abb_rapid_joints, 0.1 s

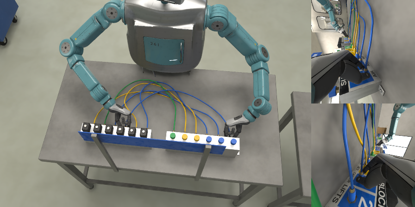R joints 38 53 -59 105 77 -23 -89, 499 -156 48, 77 16 -62, -20 98 0, 1, tips 18 36 123, 16 59 126, 7 45 62. L joints 9 48 -1 91 94 -60 -120, 492 368 49, 71 -4 -71, 7 100 0, 0, tips 18 -38 124, 16 -61 126, 7 -45 63. Torso joints 377. Base. Camera 1034 133 1427, -45 -10 -89, -13 99 -4
T_ROB_R: MoveAbsJ [38.0,53.1,-59.3,105.4,76.7,-22.6,-89.0], vmax, fine, tool0;
T_ROB_R: g_MoveTo 1.1;
T_ROB_R: Set_thumb [18.0,36.1,122.9];
T_ROB_R: Set_index [15.6,59.2,125.9];
T_ROB_R: Set_middle [6.7,45.2,62.3];
T_ROB_L: MoveAbsJ [8.9,48.2,-1.2,90.5,94.3,-60.2,-119.8], vmax, fine, tool0;
T_ROB_L: g_MoveTo 0.2;
T_ROB_L: Set_thumb [18.0,-37.9,123.6];
T_ROB_L: Set_index [15.7,-61.4,125.5];
T_ROB_L: Set_middle [6.9,-44.7,62.6];
Set_torso [377.0];
Set_base [0.0,0.0,0.0];

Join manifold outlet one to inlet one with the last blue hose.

T_ROB_R: MoveAbsJ [37.9,53.2,-59.3,105.5,76.6,-22.6,-88.9], vmax, fine, tool0;
T_ROB_R: g_MoveTo 0.0;
T_ROB_R: Set_thumb [18.1,38.5,121.9];
T_ROB_R: Set_index [16.0,55.8,124.9];
T_ROB_R: Set_middle [6.7,45.2,62.2];
T_ROB_L: MoveAbsJ [8.7,48.3,-1.1,90.8,94.3,-60.2,-119.7], vmax, fine, tool0;
T_ROB_L: g_MoveTo 0.0;
T_ROB_L: Set_thumb [18.1,-40.8,122.6];
T_ROB_L: Set_index [15.9,-58.0,124.6];
T_ROB_L: Set_middle [6.9,-44.8,63.0];
Set_base [0.2,0.0,0.0];
